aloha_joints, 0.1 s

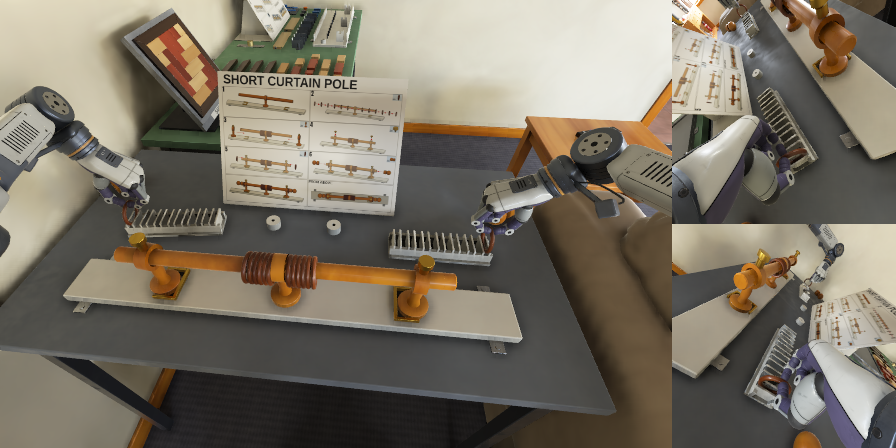R joints 83 47 -96 66 134 -68 -84, 603 -254 65, 0 10 -99, 1 99 10, 0, tips 18 36 106, 19 53 108, 6 43 67, -10 40 59, -21 40 53. L joints 78 46 -74 29 104 -91 -101, 606 510 65, -2 20 -98, -12 97 21, 0, tips 18 -36 106, 19 -54 108, 6 -44 67, -9 -40 60, -21 -39 54. Torso joints 627. Base. Camera 130 8 560, 69 7 -72, 10 -100 0
[1.359, 0.807, -1.287, 0.512, 1.818, -1.590, -1.771, 0.00, 0.018, -0.036, 0.106, 0.019, -0.054, 0.108, 0.006, -0.044, 0.067, -0.009, -0.040, 0.060, -0.021, -0.039, 0.054, 1.447, 0.820, -1.672, 1.146, 2.336, -1.190, -1.466, 0.00, 0.018, 0.036, 0.106, 0.019, 0.053, 0.108, 0.006, 0.043, 0.067, -0.010, 0.040, 0.059, -0.021, 0.040, 0.053, 0.627, 0.000, 0.000, 0.000]

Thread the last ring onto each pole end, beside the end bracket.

[1.396, 0.831, -1.281, 0.557, 1.806, -1.625, -1.733, 0.00, 0.019, -0.042, 0.103, 0.020, -0.048, 0.104, 0.006, -0.044, 0.064, -0.009, -0.041, 0.057, -0.021, -0.040, 0.052, 1.486, 0.836, -1.660, 1.174, 2.326, -1.218, -1.424, 0.00, 0.018, 0.041, 0.104, 0.020, 0.047, 0.105, 0.006, 0.043, 0.064, -0.010, 0.041, 0.057, -0.021, 0.040, 0.052, 0.628, 0.000, 0.000, 0.000]
